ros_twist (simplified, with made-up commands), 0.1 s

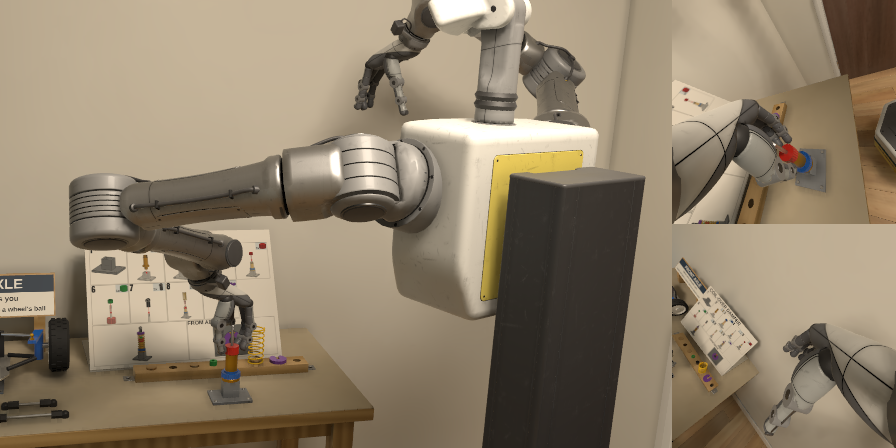R 525 -204 584, 0 0 -100, 100 0 0, 104, tips 9 -10 133, 25 112 135, 7 113 135, -11 113 131. L 552 127 112, -1 2 -100, -20 98 2, 32, tips 15 -27 134, 26 -75 135, 6 -75 136, -11 -43 71. Base. Camera -839 1092 734, 74 -64 -21, -65 -76 6

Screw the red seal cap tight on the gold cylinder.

right_twist: {linear: {x: 0.000, y: 0.000, z: 0.000}, angular: {x: 0.00, y: 0.00, z: 0.00}}
right_gripper: {position: 0.104}
right_thumb: {thumb_x: 0.000, thumb_y: 0.000, thumb_z: 0.000}
right_index: {index_x: 0.000, index_y: 0.000, index_z: 0.000}
right_middle: {middle_x: 0.000, middle_y: 0.000, middle_z: 0.000}
right_ring: {ring_x: 0.000, ring_y: 0.000, ring_z: 0.000}
left_twist: {linear: {x: 0.001, y: -0.004, z: -0.005}, angular: {x: -0.05, y: 0.01, z: 1.81}}
left_gripper: {position: 0.032}
left_thumb: {thumb_x: 0.000, thumb_y: 0.000, thumb_z: 0.000}
left_index: {index_x: 0.000, index_y: 0.000, index_z: 0.000}
left_middle: {middle_x: 0.000, middle_y: 0.000, middle_z: 0.000}
left_ring: {ring_x: 0.000, ring_y: 0.000, ring_z: 0.000}
cmd_vel: {linear: {x: 0.000, y: 0.000}, angular: {z: 0.00}}
